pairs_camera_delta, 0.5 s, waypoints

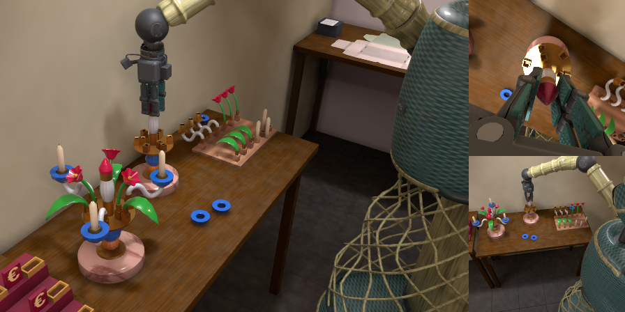R -228 -140 1384, -7 85 52, 27 -49 83, 25. Base. Camera 885, 8 -85 -53

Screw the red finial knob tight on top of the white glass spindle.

position x=-1 y=+2 z=+1 rotation rx=-4.6 ry=+51.3 rz=+31.4 grip=-25 | base forward=+0 left=+0 turn_left=+0.0
